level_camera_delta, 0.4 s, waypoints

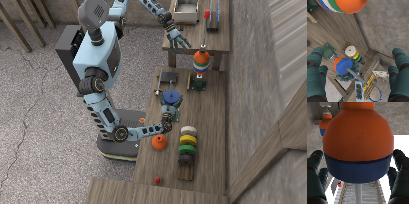R 13 1285 887, 21 -1 98, -98 0 21, 112, tips 19 -66 131, 19 66 131, -19 64 132, -19 -64 132. L 89 1114 1127, 43 67 -60, 52 -73 -44, 112, tips 19 66 131, 19 -66 131, -19 -66 131, -19 66 131. Base. Camera 2125, -7 83 55, 100 8 0

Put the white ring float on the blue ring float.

R497500487t500501500i500501500m500502499r500498499 L500500500500500500499i500500500m500500500r500500500
